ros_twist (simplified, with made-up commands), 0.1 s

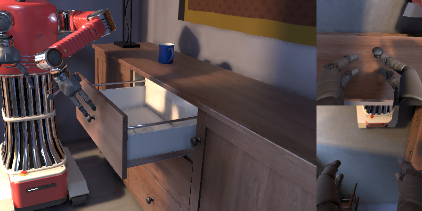R 497 -106 787, 0 0 -100, 0 100 0, 126, tips 18 -74 147, 18 74 147, -18 74 147, -18 -74 147. L 625 149 709, 1 55 -84, -100 1 0, 48, tips 19 32 147, 18 -32 146, -18 -32 147, -18 32 147. Camera 1816 -175 1154, -83 44 -33, 46 89 4

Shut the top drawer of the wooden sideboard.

right_twist: {linear: {x: 0.000, y: 0.000, z: 0.000}, angular: {x: 0.00, y: 0.00, z: 0.00}}
right_gripper: {position: 0.126}
right_thumb: {thumb_x: 0.000, thumb_y: 0.000, thumb_z: 0.000}
right_index: {index_x: 0.000, index_y: 0.000, index_z: 0.000}
right_middle: {middle_x: 0.000, middle_y: 0.000, middle_z: 0.000}
right_ring: {ring_x: 0.000, ring_y: 0.000, ring_z: 0.000}
left_twist: {linear: {x: -0.002, y: 0.094, z: 0.000}, angular: {x: 0.00, y: 0.00, z: 0.00}}
left_gripper: {position: 0.048}
left_thumb: {thumb_x: 0.000, thumb_y: 0.000, thumb_z: 0.000}
left_index: {index_x: 0.000, index_y: 0.000, index_z: 0.000}
left_middle: {middle_x: 0.000, middle_y: 0.000, middle_z: 0.000}
left_ring: {ring_x: 0.000, ring_y: 0.000, ring_z: 0.000}
